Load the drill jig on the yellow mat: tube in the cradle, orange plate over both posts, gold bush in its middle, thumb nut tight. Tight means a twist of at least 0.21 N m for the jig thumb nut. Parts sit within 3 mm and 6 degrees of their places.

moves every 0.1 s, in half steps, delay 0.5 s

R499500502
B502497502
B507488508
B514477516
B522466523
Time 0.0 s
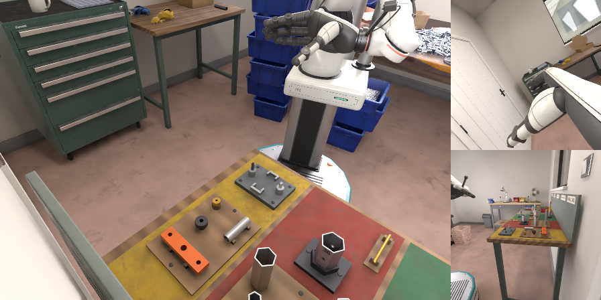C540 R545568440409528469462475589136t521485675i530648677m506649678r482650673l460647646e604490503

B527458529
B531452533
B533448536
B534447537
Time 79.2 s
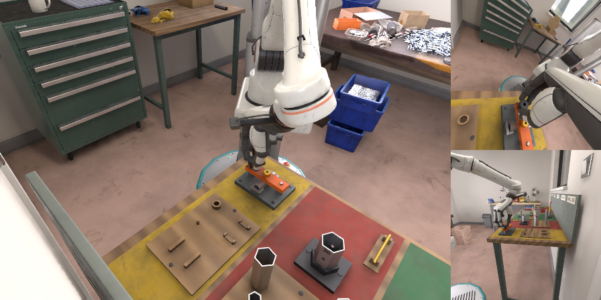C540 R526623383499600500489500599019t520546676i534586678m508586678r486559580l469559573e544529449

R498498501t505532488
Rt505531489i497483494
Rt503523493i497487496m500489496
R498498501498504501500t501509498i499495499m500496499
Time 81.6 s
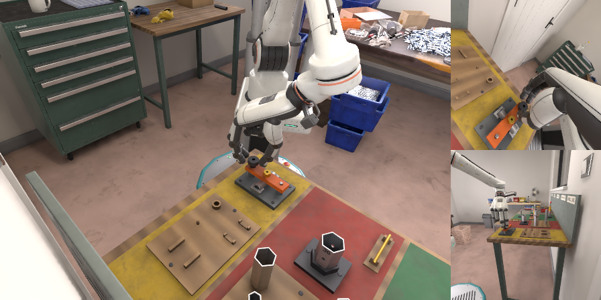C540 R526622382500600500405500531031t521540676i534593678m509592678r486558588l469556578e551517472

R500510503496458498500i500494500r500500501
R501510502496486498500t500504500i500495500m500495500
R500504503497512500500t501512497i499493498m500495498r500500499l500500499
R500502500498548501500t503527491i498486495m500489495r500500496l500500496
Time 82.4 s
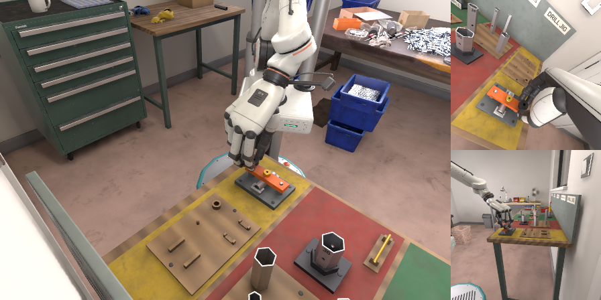C540 R526623383500600500430500428023t521543677i534588679m509587678r486557594l470556584e548511502

R496498498503602500500t506531488i497484494m500487494r500501496l500501497
R496498498503602500500t505529490i497485495m500489495r500501496l500501497
R496498498502602499500t505525492i498487496m500490496r499501496l500501497
R496498498500600500500t505523493i498489496m500491496r499501496l500501497
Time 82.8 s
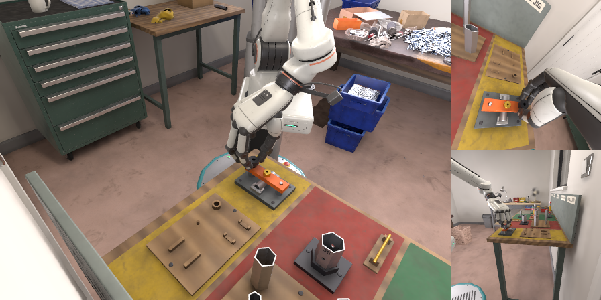C540 R526623383500600499404500472019t520546676i534586678m508586677r486557590l470556580e549512490

R496498498500604500500t505521493i498489496m500491496
R496498498502604499500t505520494i498490496m500492496r500502498l500501498
R494498499500604497500t505519495r500502498
R496498501499600498500t505522494i497488496m500490496
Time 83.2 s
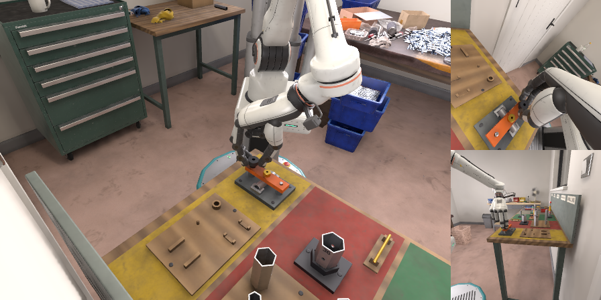C540 R526623383500600500411500546019t520545676i534585678m508585677r486558585l470558576e551518467

R496498501499600498500t506526491i497485495m500487495r499502499
R496498501499602498500
R496498501499600498500m499488495
R497496502499568498500t505525492
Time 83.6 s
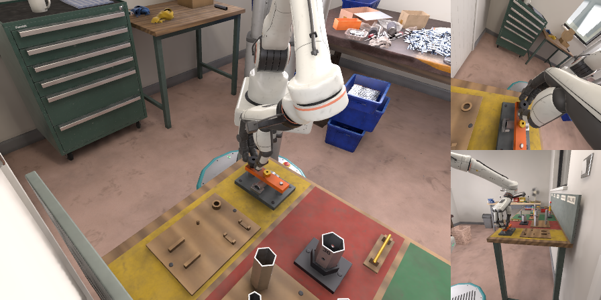C540 R526623383499600500469500595019t520546676i534586678m509587678r486559581l469559573e546528451

R497496502498528497500
hold
Rt504522493i497486496m500489496
Rt503515496i498490497m500493497
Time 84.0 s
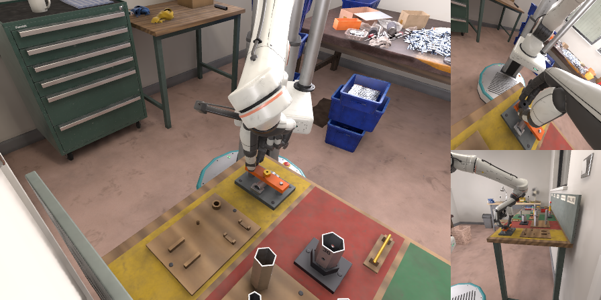C540 R526624382499600501543500590019t521546676i534587678m509587678r485561580l469559572e537531447

R498498501500504500500t501506499i499496499m500497499
R498498501500506500500t500499500i500500499m499500500
R498494501498500501500i500501500m500501500
R498492501498488501500t500499500i500501500m500501500
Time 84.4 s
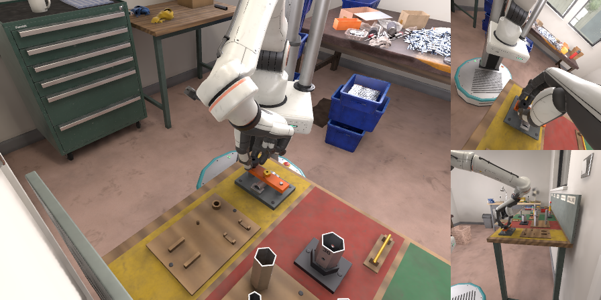C540 R526624382500600501568499573019t521546676i534587678m508586677r485561580l469559572e534530449

R500492503500456500500t500498500i500502500m500502499
R501494502500422500500t500496499i500503499m500503499
R503498500500404500500t500496500m500503499
R501498502501398502500t500498500i500502500
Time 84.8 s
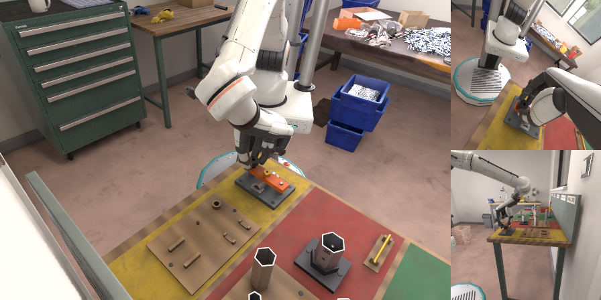C540 R526623382500600501570499572021t521545677i535588679m508587678r485561580l469559572e533530450

R500498503501400502500i500502500r501499502l500499502
R501498502501400502500t501500500i499501500r501496505l500498505
R501498502501400502500i499500500r501495507l500498504
R502496503501400502500m501500500r500498508l501498507
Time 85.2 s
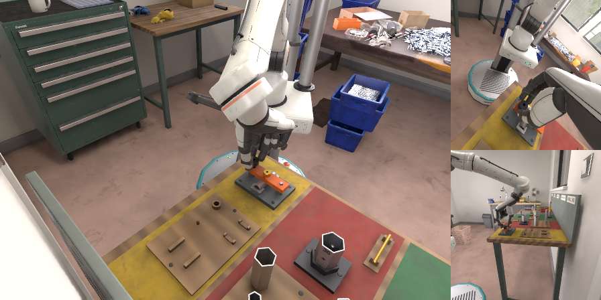C540 R526622382500600499544501590026t521543676i535591678m508590678r485561580l469559572e537530448

R501496504501398502500r499500506l501500505
R501496504500398503500r500500504l501500504
R501498504498400501500m500500501r500500503l501500502
R501496504498402501500r500500503l500500502
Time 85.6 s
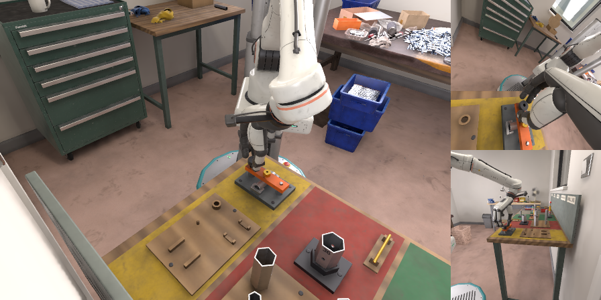C540 R526622382501600499471501596031t521541676i534593678m508593677r486560582l468558574e545527451

R501496504500400500500l500500502
R501498504500402500500r500500502l500499502
R501498504497402500500r500500501
R502498506496402498500t500499501i500498500m500498500l501499501
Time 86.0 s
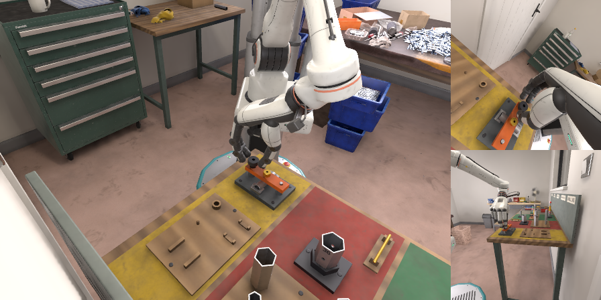C540 R526622383501600500413500549031t521541676i534593678m509592677r486557590l469557581e551519466

R501502504496424498500t500499500i500495500m500494500
R500510503497456500500t500499500i500495500
R501510502497486500500i500495500m500494500
R500504503497510500500i500495500m500494500
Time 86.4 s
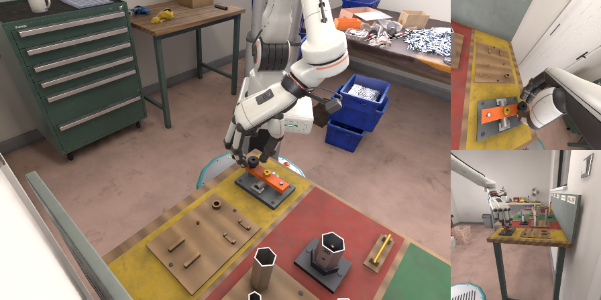C540 R526622383500600502403500477031t522540676i534593678m509593678r486557593l469556583e550512487

R501500502497538500500t501507499i499497499m500496498r500500499
R500502500500566500500t502521495i498491497m499490495r500501496l500501497
R500500500501580502500t503534489i497484494m499484492r500500496l501500496
R500500500501582502500t504538485i497481493m499482491r500500496l501501496
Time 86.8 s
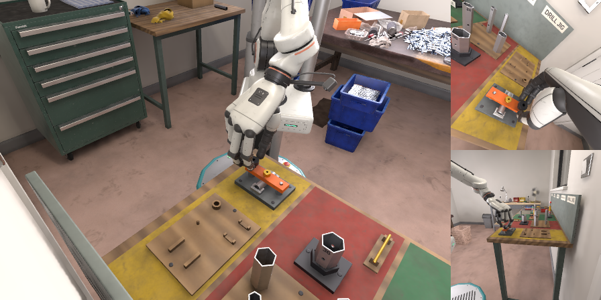C540 R526623383500600501430501429028t521539677i534589678m509588678r486557594l470555584e548511502

R500500500501582502500r500500496l501501496
R499498498503580500500t505539485i497480493m499480491r500500496
R499498498502570499500t506538485r500501496l500501497
R497498500500554500500r500501496l500501497
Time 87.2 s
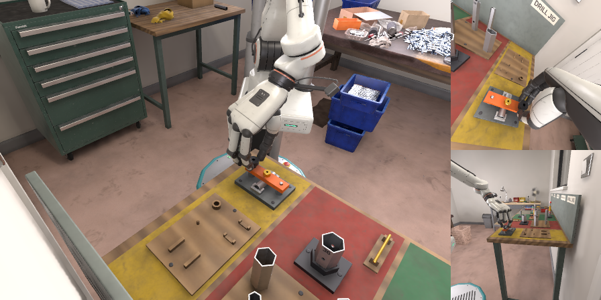C540 R526623383500600500414500449022t522543676i533586678m509585678r486557592l470556584e549511496

R498498501500546500500
R498498501502544499500t512538485i495483493r499501496l500501497
R498498501502542499500
R498498501500542500500t514538485m499479490r499501497l500501497
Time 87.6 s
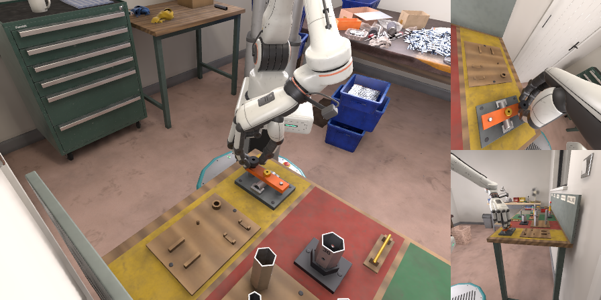C540 R526623383500600500400500507018t519545676i534584678m508585678r486557587l470557578e551514479

R497498500500542500500
R497498500500542500500i496480492m500480490r500502498
R497498500500542500500
R497498500500544500500
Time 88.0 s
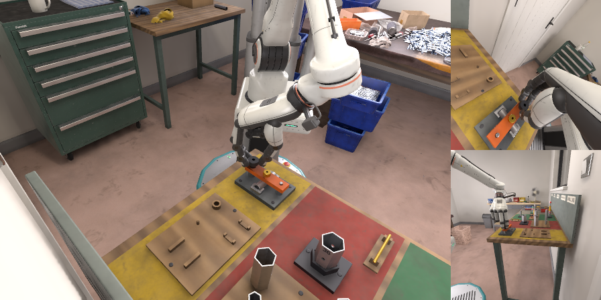C540 R526623383500600500409500543017t515545675i535583677m508585678r486558583l470558575e551518468

R496498498499542498500
R497498500499542498500t513539484r499501500
R497498500500544500500
R497498500500544500500
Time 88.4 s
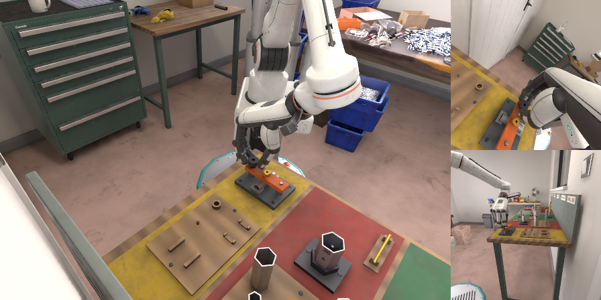C540 R526623383499600500427500568018t518545676i534584678m507584678r486559580l469559572e550522460

R497498500499544498500t516538484i494481492m498478489
R500498500499544498500
R501498502499542498500
R503496500499542498500
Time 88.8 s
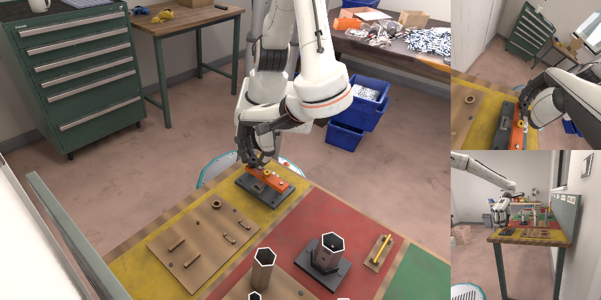C540 R526624383500600500451500587018t516545675i536583678m509585678r486560579l469559572e548525454

R503496500499544498500
R503498500500544500500t515538485m500476489
R503498500499530498500
R503496500499514498500
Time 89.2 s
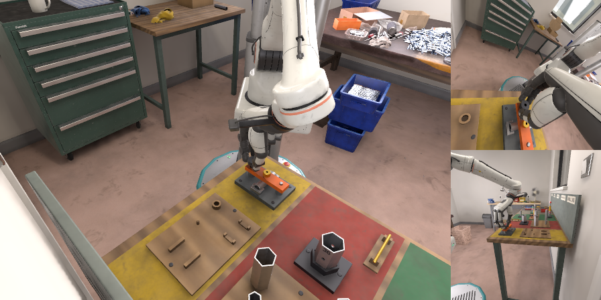C540 R525624382499600500481500598018t518546675i534583677m507587678r485561580l469559572e544529449

Rt508535485m501474488
hold
R506498501497504500500
R504498499497516500500
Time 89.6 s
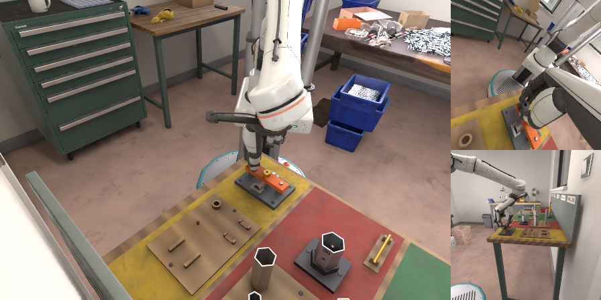C540 R525624382499600501511499599018t517546675i534583677m507588679r485561580l469559572e541531447

R504498499500532500500t505535485i496482493
R504498499500528500500
R507496495t497530488i497485494m497473487
Rt492527488m497477489
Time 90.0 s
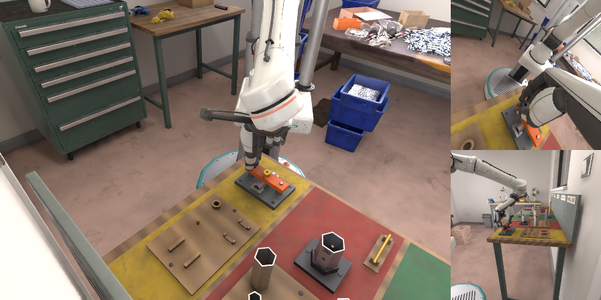C540 R525624383500600501516499599017t526547675i534583677m509588679r485561580l469559572e540531446

R510496493497502500500
hold
Rt491525489i497485494m501475489
Rt495521491i498487495m501478491
